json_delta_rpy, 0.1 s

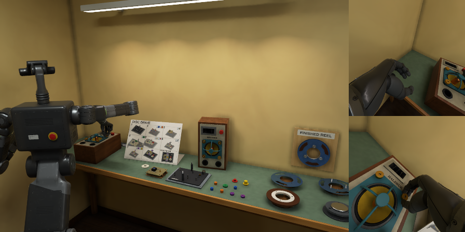R 510 -220 154, 0 0 -100, 95 -31 0, 14, tips 15 33 124, 24 61 125, 6 62 125, -10 43 56, -22 42 51. L 403 130 221, 25 -66 -71, -94 -35 0, 29, tips 15 -25 124, 24 -68 125, 6 -69 126, -10 -40 66, -21 -39 60. Base. Camera -1505 -610 836, 96 -7 -26, -8 -100 -2

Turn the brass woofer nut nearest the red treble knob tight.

{"right": {"position": {"x": 0.4, "y": 0.5, "z": 0.0}, "rotation": {"roll": 0.0, "pitch": -0.1, "yaw": -11.6}, "grip": 0.00, "thumb": {"thumb_x": 0.0, "thumb_y": -2.2, "thumb_z": 1.0}, "middle": {"middle_x": 0.1, "middle_y": 1.8, "middle_z": 0.8}}}
